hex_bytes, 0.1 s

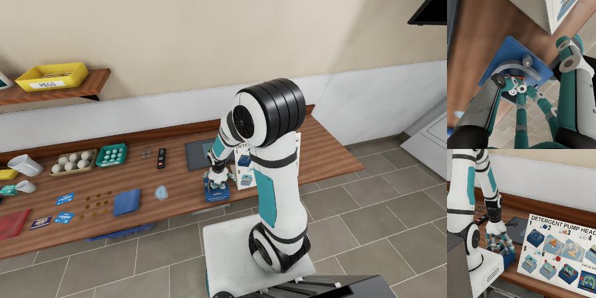R -25 762 397, 1 100 0, -12 0 -99, 14, tips 0 -15 146, 90 -29 145, 9 12 146, -9 12 146, -90 -29 145. Base. Camera 881, 0 76 65, 100 0 0

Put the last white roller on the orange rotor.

8037FF824800800800FFF800800800800800800800800800800800800800800800800800800
